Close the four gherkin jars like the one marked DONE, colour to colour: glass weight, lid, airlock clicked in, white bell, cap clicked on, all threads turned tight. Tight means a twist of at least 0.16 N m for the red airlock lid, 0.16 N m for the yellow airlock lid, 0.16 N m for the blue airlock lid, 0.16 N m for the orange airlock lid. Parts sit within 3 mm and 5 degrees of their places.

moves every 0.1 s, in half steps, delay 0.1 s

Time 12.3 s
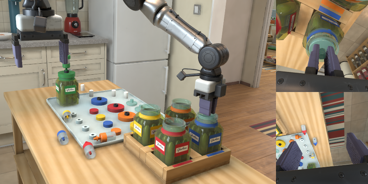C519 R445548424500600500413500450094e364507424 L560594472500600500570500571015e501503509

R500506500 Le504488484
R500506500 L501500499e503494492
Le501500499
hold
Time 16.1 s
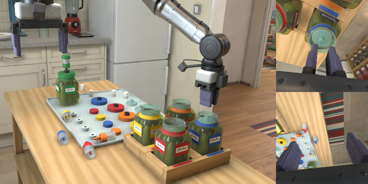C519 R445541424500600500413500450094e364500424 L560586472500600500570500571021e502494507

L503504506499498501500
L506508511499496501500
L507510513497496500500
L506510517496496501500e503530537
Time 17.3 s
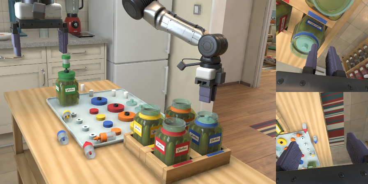C519 R445541424500600500413500450094e364500424 L561587487500600495564504576021e501514539

L479476544500500500500
L473472544
L469472542503504500500
L466470540
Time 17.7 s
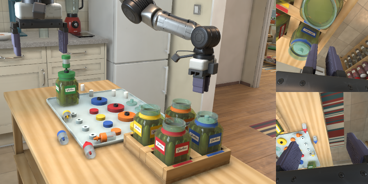C519 R445541424500600500413500450094e364500424 L555582496500600496565503576021e500519555

L465468535503506500500
L462470535503506500500
L462472530503506500500
L465474527503506500500e498492549
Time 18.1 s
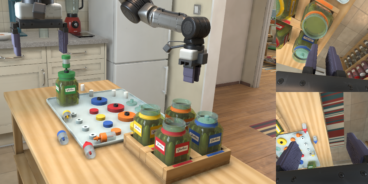C519 R445541424500600500413500450094e364500424 L548575503501600498568501573021e498519569

L469478523504506501500e501490541
L473482518
L479488513501504501500
L487492507
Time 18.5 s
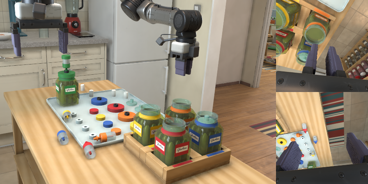C519 R445541424500600500413500450094e364501424 L541571508500600500571500571021e498518576

hold
hold
hold
L499500501
L497500503 B502500500
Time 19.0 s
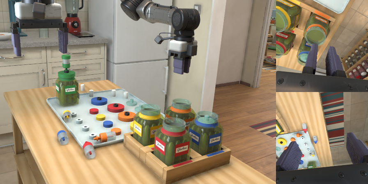C519 R445541424500600500413500450094e364501424 L541571508500600500571500571021e498517577

L496500507 B504500500
L494500508 B506500500
L493500513 B507500500
L490500518 B509500500
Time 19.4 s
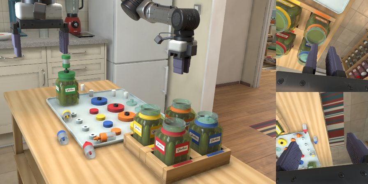C519 R446541422500600500413500450094e365501422 L541571508500600500571500571021e498517577

L489498520 B511501500
L487500521 B513501500
L487500521 B513500500
L484502524 B514500500
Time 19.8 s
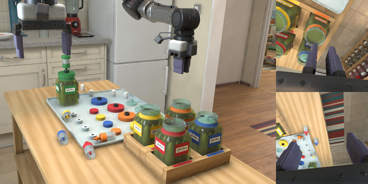C519 R449541417500600500413500450094e368501418 L541571508500600499571500571021e499517578

L483500528 B515500500
L486498528 B517500500
L482500527 B517501500
L482502530 B517501500
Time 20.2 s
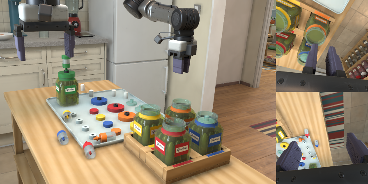C519 R453541412500600500413500450094e371501412 L541571508500600500571500571021e501515579

L483500531 B516500500
L482500527 B516500500
R500500500 L482500527 B516501500
L486500528 B516501500
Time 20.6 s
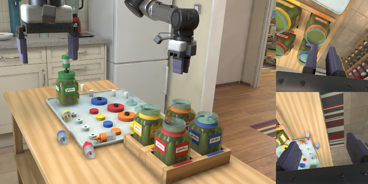C519 R457541406500600500413500450094e375501406 L541571508500600500571500571021e502514579

L486500525 B515500500
L484500521 B514500500
L486502523 B513500500
L490500521 B511500500
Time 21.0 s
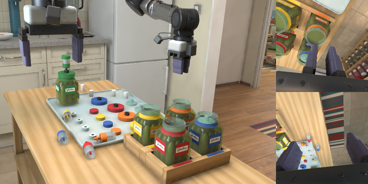C519 R460541401500600500413500450094e378501401 L541571508500600500571500571021e503512579

L490500516 B509501500
L491500514 B508501500
L494500511 B506500500
L494500506 B504500500
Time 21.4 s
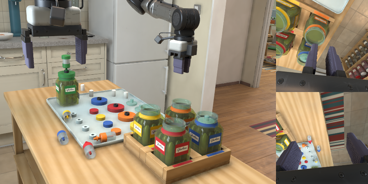C519 R461541398500600500413500450094e380501398 L541571508500600499571500571021e503511579

L496500504 B502500500
L500500503
hold
hold
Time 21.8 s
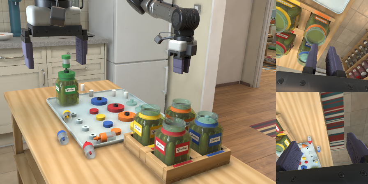C519 R461541398500600500413500450094e380501397 L541571508500600500571500571021e503511579

hold
hold
L489520523500500500511
L476542547
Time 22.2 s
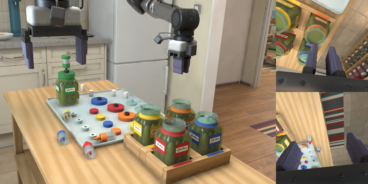C519 R462541398500600500413500450094e380501398 L540573511500600500571500571021e502511580

L463568571
L460582579
L459590583
L457592582
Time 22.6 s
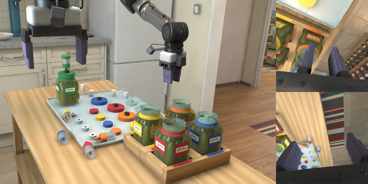C519 R462541398500600500413500450094e380501397 L532588525500600500571500571032e491511589

L457592582
L459592580
L459592580
L460592576
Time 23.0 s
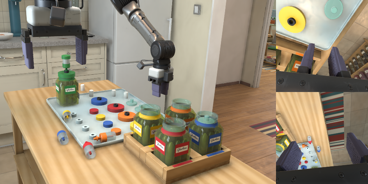C519 R462541398500600500413500450094e380501397 L524608542500600500571500571032e481514593

L466582565
L474566551
L487538527
L496514510
